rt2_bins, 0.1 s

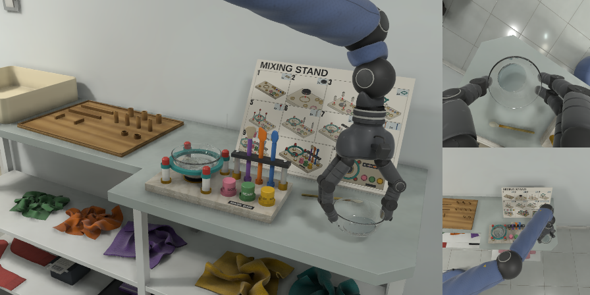R 844 -768 67, -13 -12 -98, -77 64 2, 90, tips 0 -61 177, 15 53 178, -15 51 178. Base. Camera 134 -1137 518, 62 68 -40, 75 -66 3

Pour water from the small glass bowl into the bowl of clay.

0 128 127 125 128 128 128 129 128 128 128 128 128 128 128 128 128 128 128 128
